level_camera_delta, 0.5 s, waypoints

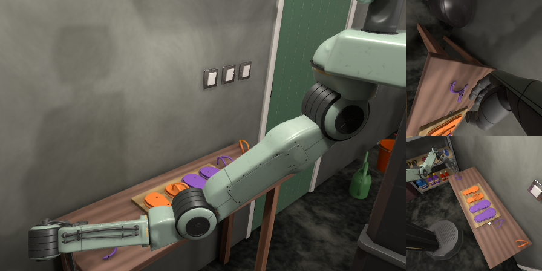R -274 717 796, 60 29 75, -73 58 36, 26, tips 19 33 148, 31 79 150, 8 78 150, -13 48 80. Camera 1616, 2 43 90, 100 -5 0

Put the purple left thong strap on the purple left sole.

R505495505484500524495t500501500i500500500m500500500r500500500
